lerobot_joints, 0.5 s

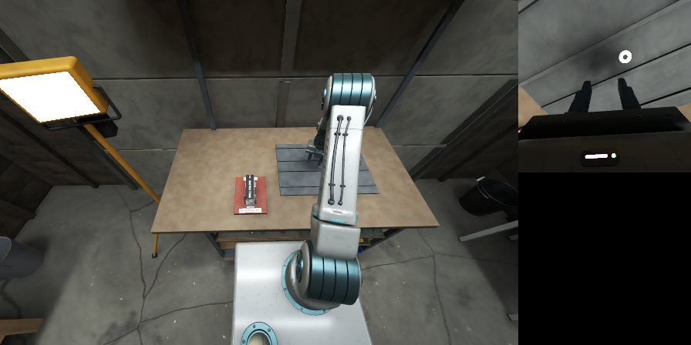R joints 9 51 -9 95 12 35 -4, 587 -146 67, 0 0 -100, -35 -94 0, 42. Torso joints 554. Base. Camera -3 148 796, 59 -2 -81, -3 -100 0
{"j1.pos": 9.5, "j2.pos": 50.7, "j3.pos": -8.5, "j4.pos": 95.0, "j5.pos": 11.7, "j6.pos": 35.3, "j7.pos": -4.1, "grip.pos": 38, "t1.pos": 553.7, "forward.pos": 0.0, "left.pos": 0.0, "turn_left.pos": 0.0}

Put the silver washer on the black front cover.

{"j1.pos": 14.3, "j2.pos": 55.6, "j3.pos": -8.4, "j4.pos": 88.2, "j5.pos": 12.0, "j6.pos": 36.8, "j7.pos": -6.2, "grip.pos": 38, "t1.pos": 553.7, "forward.pos": 0.0, "left.pos": 0.0, "turn_left.pos": 0.0}
